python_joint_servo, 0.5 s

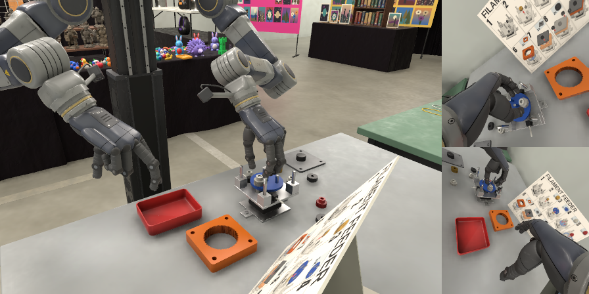R joints 77 57 -86 110 69 -68 -16, 439 -220 167, 0 0 -100, 73 68 0, 96, tips 15 -12 123, 24 106 124, 6 107 125, -10 40 66, -21 39 60. L joints 29 43 -81 101 8 -91 67, 484 68 119, 0 0 -100, -98 -18 0, 32, tips 15 -23 125, 24 -70 125, 6 -70 126, -10 -40 66, -21 -39 60. Torso joints 641. Base. Camera 955 -346 472, -75 49 -44, 55 84 0
right.servo_j([1.346, 0.988, -1.509, 1.918, 1.201, -1.183, -0.279])
right.gripper.move(0.096)
right.move_thumb(0.015, -0.012, 0.123)
right.move_index(0.024, 0.106, 0.124)
right.move_middle(0.006, 0.107, 0.125)
right.move_ring(-0.010, 0.040, 0.066)
right.move_little(-0.021, 0.039, 0.060)
left.servo_j([0.502, 0.742, -1.413, 1.771, 0.144, -1.596, 1.178])
left.gripper.move(0.032)
left.move_thumb(0.015, -0.023, 0.125)
left.move_index(0.024, -0.070, 0.125)
left.move_middle(0.006, -0.070, 0.126)
left.move_ring(-0.010, -0.040, 0.066)
left.move_little(-0.021, -0.039, 0.060)
torso.move(0.641)
base.move(0.000, 0.000, 0.000)

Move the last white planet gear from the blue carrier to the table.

right.move_index(0.023, 0.106, 0.124)
right.move_middle(0.006, 0.107, 0.124)
left.servo_j([0.532, 0.695, -1.452, 1.731, 0.102, -1.525, 1.182])
left.gripper.move(0.022)
left.move_thumb(0.015, -0.030, 0.125)
left.move_index(0.024, -0.065, 0.125)
left.move_middle(0.006, -0.065, 0.126)
